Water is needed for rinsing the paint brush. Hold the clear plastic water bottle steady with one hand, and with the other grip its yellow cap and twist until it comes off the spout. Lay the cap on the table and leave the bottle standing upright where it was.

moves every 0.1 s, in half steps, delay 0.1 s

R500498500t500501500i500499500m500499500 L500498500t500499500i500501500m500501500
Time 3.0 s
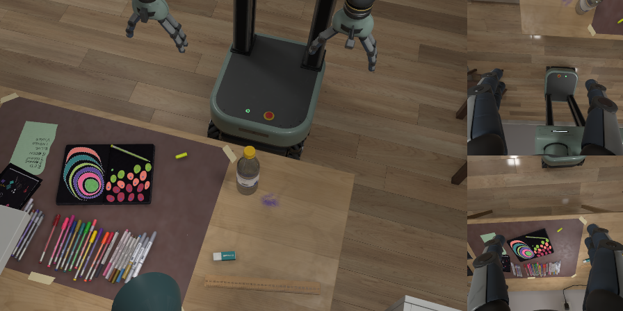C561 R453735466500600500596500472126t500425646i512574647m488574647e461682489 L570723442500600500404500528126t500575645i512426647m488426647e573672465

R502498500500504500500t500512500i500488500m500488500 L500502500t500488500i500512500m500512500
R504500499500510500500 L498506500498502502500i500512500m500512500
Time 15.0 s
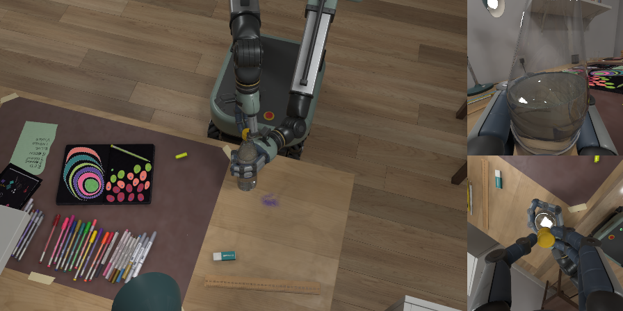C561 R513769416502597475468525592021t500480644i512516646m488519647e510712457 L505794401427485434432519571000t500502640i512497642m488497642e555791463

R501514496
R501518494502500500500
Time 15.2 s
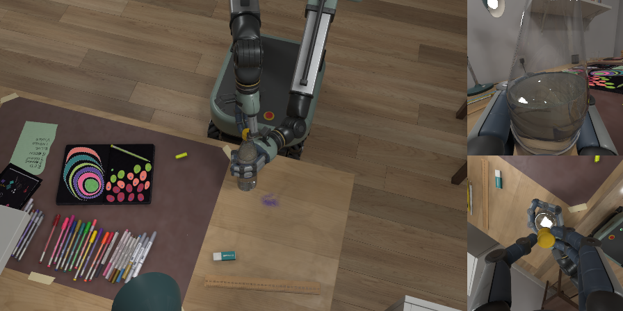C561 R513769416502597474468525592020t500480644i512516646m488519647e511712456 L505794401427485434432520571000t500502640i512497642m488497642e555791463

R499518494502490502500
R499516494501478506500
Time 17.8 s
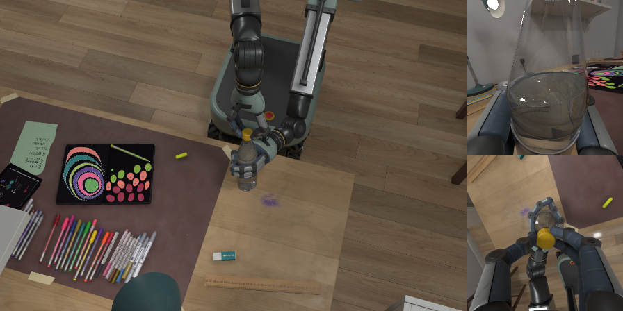C561 R513769416501597475416515552020t500480644i512515645m488519646e511712456 L505794401427485434432520571000t500502640i512497642m488497642e555791463

R501506496500434516500 L500508500
R502504498499416520500
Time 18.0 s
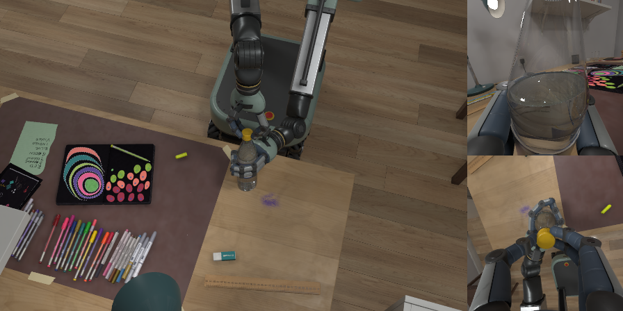C561 R513769416501597475409512540020t500480644i512515645m488519646e511712456 L505794401427485434432520571000t500502640i512497642m488497642e555791463

R502502498498396526500
R502502500498382530500
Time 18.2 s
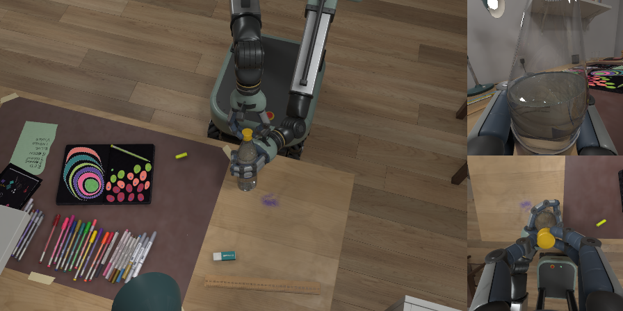C561 R513769416502597475401506516020t500480644i512515645m488519646e511712455 L505794401427485434432520571000t500502640i512497642m488497642e555791463

R502502500497372532500
R502502500497370532500
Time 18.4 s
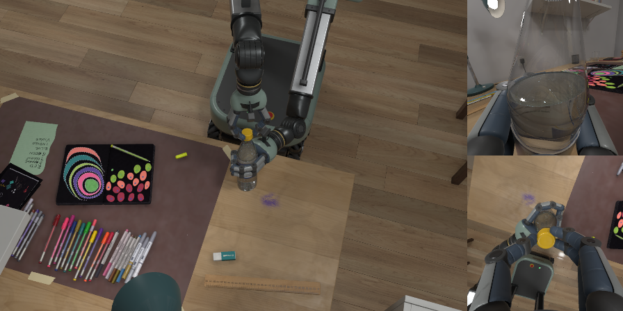C561 R513769416501597475402496480020t500480644i512515645m488519646e511712456 L504794401427485434432520571000t500502640i512497642m488497642e555791463

R502502500497368534500
R502502500497368534500
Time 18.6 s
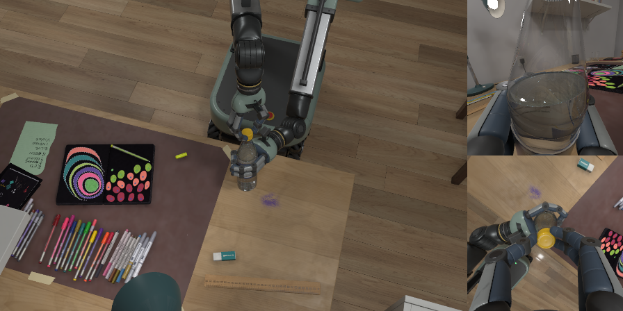C561 R514769416502597475418487445020t500480644i512515645m488519646e511712456 L504794401427485434432520571000t500502640i512497642m488497642e555791463

R502502500497368534500
R502502500499368532500
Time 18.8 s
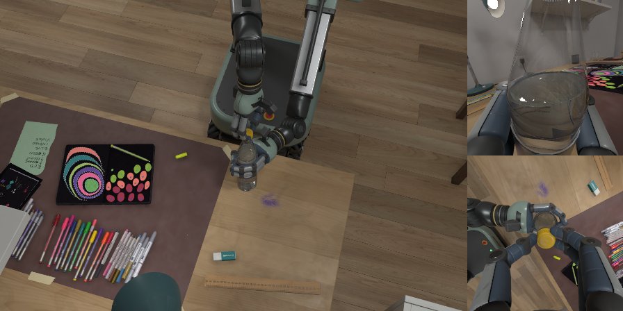C561 R514769416501597475447479418020t500480644i512515645m488519646e512712456 L504794401427485434432520571000t500502640i512497642m488497642e555791463

R500502502499368534500
R500502502499368534500
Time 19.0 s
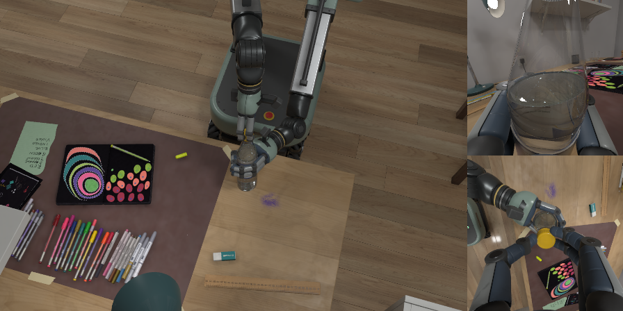C561 R514769416501597475485475404020t500480644i512515645m488519646e512712456 L505794401427485434432520571000t500502640i512497642m488497642e555791463

R500502502497370534500
R500502500499370532500 Lt500486492i500514493m500513494
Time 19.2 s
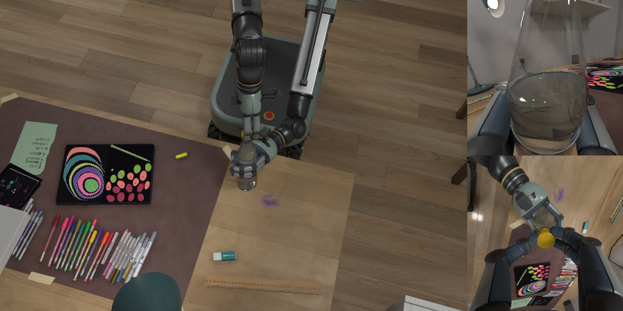C561 R514769417501597475525475406020t500480644i512515645m488519646e512712457 L505794401427485434432520571000t500502640i512497642m488497642e555791463

R498502500499370532500
R498502500499368532500
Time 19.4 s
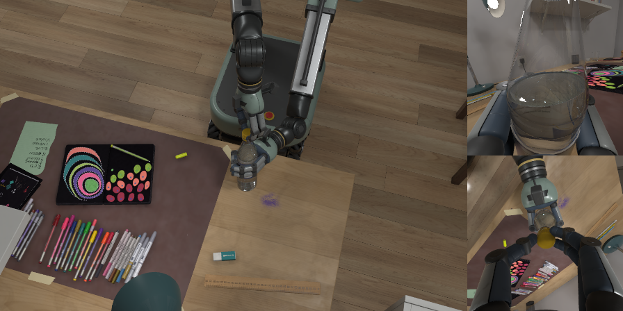C561 R514769417501597475561479423020t500480644i512515645m488519646e512712457 L505794401427485434432519571000t500502640i512497642m488497642e555791463

R498502500499368534500
R498500500497368534500
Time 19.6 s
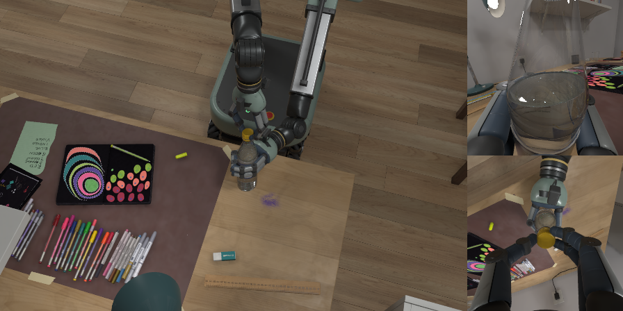C561 R514769417502597475587486453020t500480644i512515645m488519646e511712457 L505794401427485434432519571000t500502640i512497642m488497642e555791463

R496500499497370534500
R496500499499370534500
